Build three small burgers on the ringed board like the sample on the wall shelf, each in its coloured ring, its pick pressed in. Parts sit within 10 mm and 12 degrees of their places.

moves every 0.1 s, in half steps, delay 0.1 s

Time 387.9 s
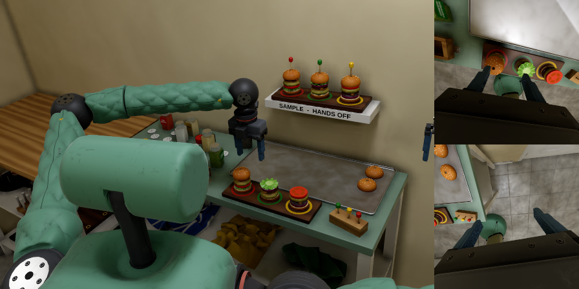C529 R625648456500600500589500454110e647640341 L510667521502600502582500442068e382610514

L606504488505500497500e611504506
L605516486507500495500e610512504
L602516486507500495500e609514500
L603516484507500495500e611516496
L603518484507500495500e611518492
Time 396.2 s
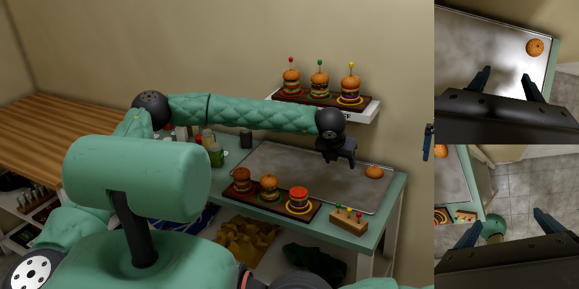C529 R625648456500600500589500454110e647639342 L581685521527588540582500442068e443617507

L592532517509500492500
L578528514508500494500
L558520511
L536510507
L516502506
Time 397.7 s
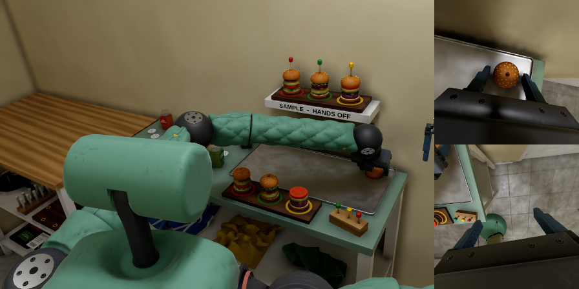C529 R625648456500600500589500454110e647639342 L606701530531584544582500442068e464630500

hold
L497496499500500500477
hold
hold
hold
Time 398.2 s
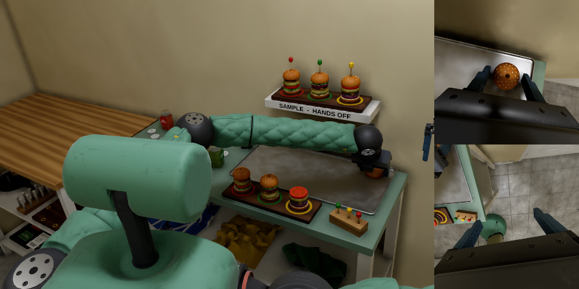C529 R625648456500600500589500454110e647639342 L607701530531584544582500442057e464630500

hold
hold
hold
hold
hold
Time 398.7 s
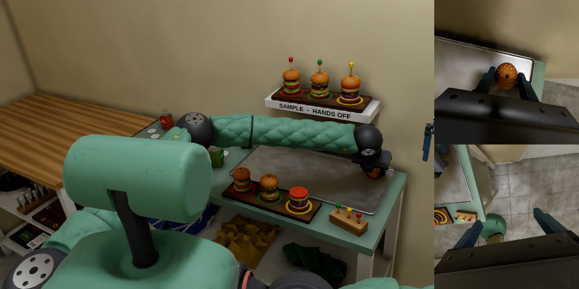C529 R625648456500600500589500454110e647639342 L607701530531584544582500442048e464630500

L484476491501500497495
L469458483
L444452471500500500500
L422462461
L411466455
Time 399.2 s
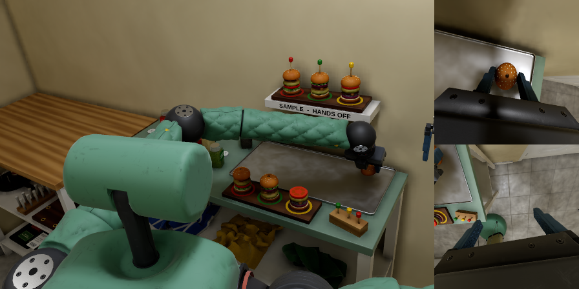C529 R625648456500600500589500454110e647639342 L596693525532583545582500442047e453622504

L407472453
L405474451
L407474453
L405472451
L405472451
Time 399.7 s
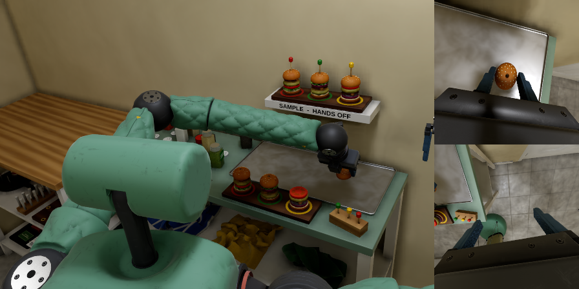C529 R625648456500600500589500454110e647639342 L573686513532583545582500442046e433612510

L408472452e440470508
L407474453
L405472451
L408476452
L420480458
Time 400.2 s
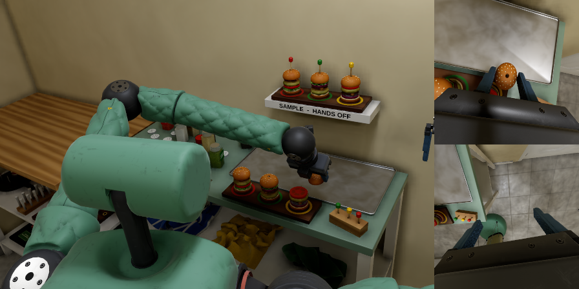C529 R625648456500600500589500454110e647639341 L549680501532583545582500442046e414603511

L429490464
L450502474
L473512485
L487510492
hold
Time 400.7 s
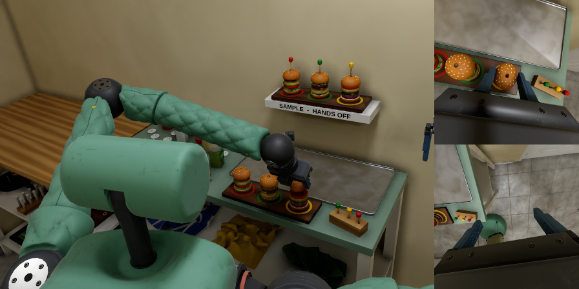C529 R625648456500600500589500454110e647639341 L538681495532584545582500442046e406602512

hold
hold
L497506499
L497516499
L497516499
L499510498500500500522
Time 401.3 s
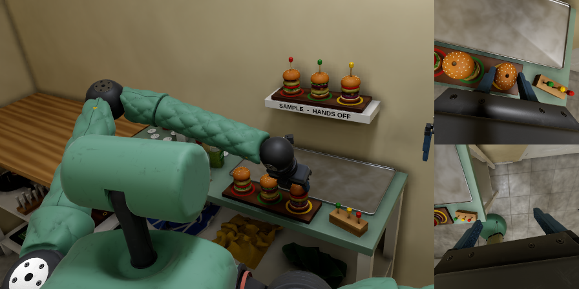C529 R625648456500600500589500454110e647639342 L538683495531584544582500442046e406604512

hold
hold
hold
hold
hold
L499468498499496498500
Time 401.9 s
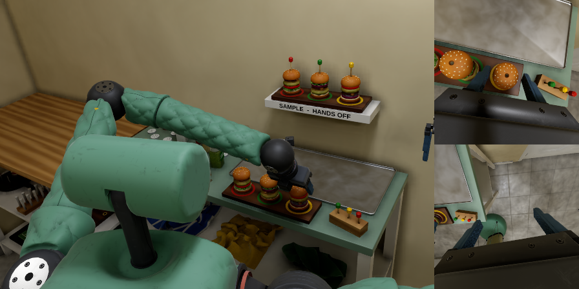C529 R625648456500600500589500454110e647639341 L538684495531584544582500442068e406604513

L499440496496490501500
L504424485491478501500
L510428476488468501460e541464482
L521444466486464500460e557472480
L527468457484464501460
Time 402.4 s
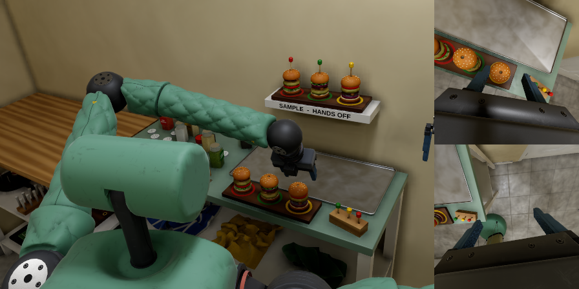C529 R625648456500600500589500454110e647639341 L541669491522588543592496461068e412595508

L530494452484462501500
L530510452487462502477
L531520454487464502500
L531520457486466500500
L535522459486464500500
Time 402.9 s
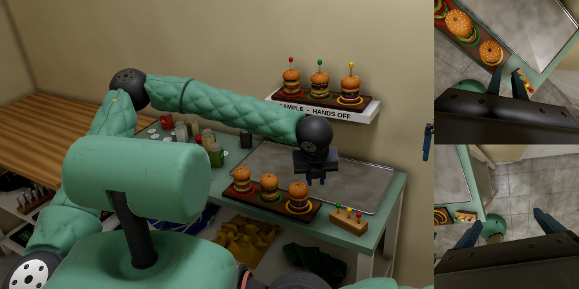C529 R625648456500600500589500454110e647639342 L549671479507593535600495494023e429596505

L537524462486464500500
L542524466484464501500
L547526465484462501500
L552526466486464500500
L554526470487468499500
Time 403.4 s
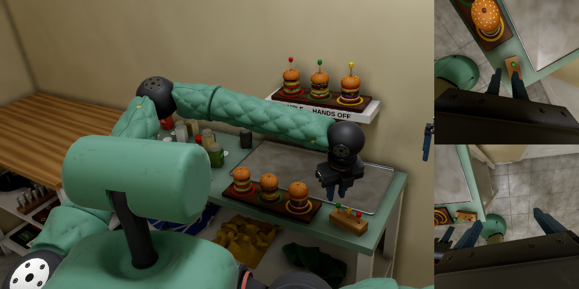C529 R625648456500600500589500454110e647639342 L562679470496597523596497528023e447604502

L551524475490474500500
L545520481493480500500
L533514487496490501500
L519508492
L508500497
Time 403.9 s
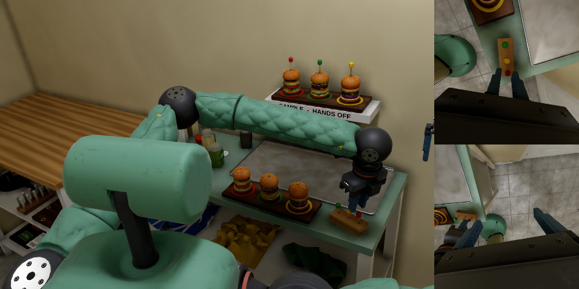C529 R625648456500600500589500454110e647639342 L573684466492598516591501542023e458610498

L501498497
hold
hold
L499514498
L497530499e516520499
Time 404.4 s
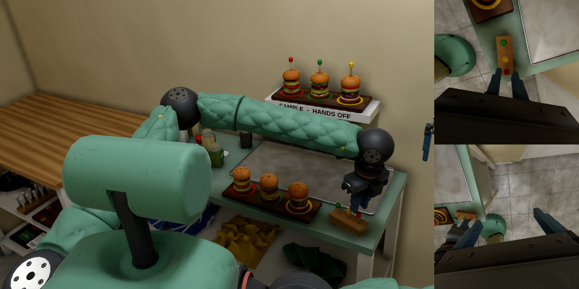C529 R625648456500600500589500454110e647639342 L573685466493598516591500542023e458610498

L497532499
L497522499
L498512497
hold
hold
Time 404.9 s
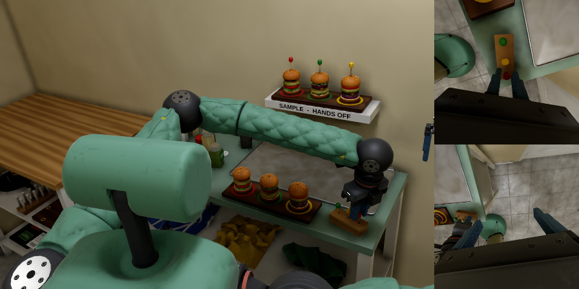C529 R625648456500600500589500454110e647639342 L573691466493598516591500542023e459612498

L497496499500500500477
hold
hold
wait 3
L497484499
L497470499
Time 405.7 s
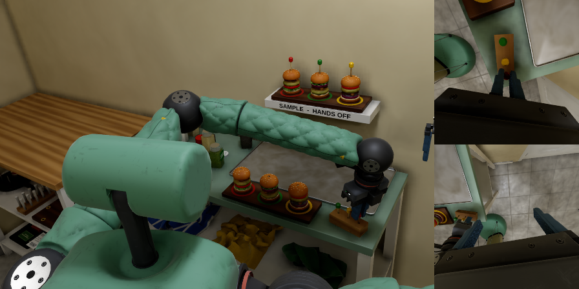C529 R625648456500600500589500454110e647639342 L573691466492598516591500542013e459612498

L498454497
L496444498
L492426503
L482412510
L459414526
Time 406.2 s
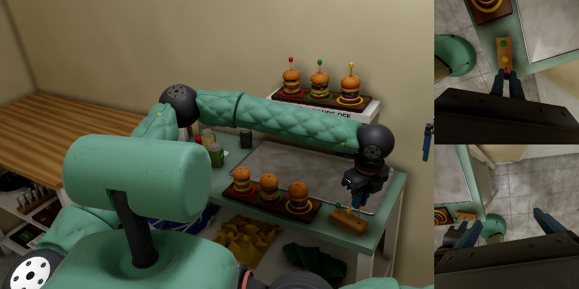C529 R625648456500600500589500454110e647639342 L572677467493598516591500542013e456604498

L437430543
L421456555
L414478562
L411494564e417504531
L409498565e414502527
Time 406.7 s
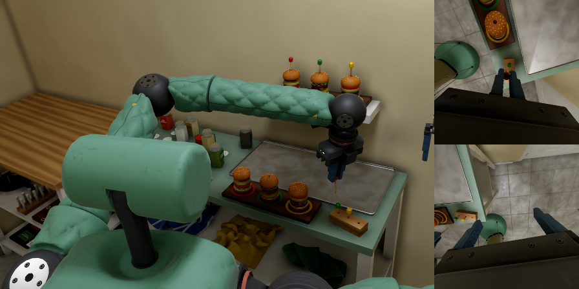C529 R624648456500600500589500454110e647639342 L555665480493599516591500542013e434600505

L408498564e414510527
L409498562e413514526
L408500564e414516523
L409498562e415514517
L409498565e413514514
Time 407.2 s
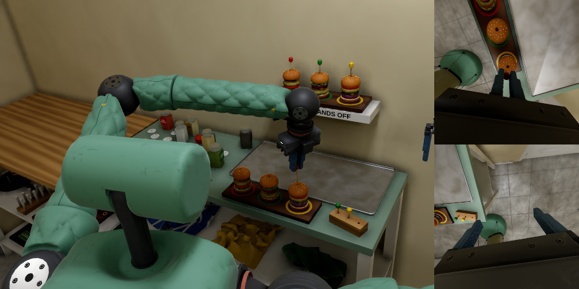C529 R625648456500600500589500454110e647639341 L529665499493599516591500542013e408601511

L411500564
L411498561
L414498559
L421498555
L433498547
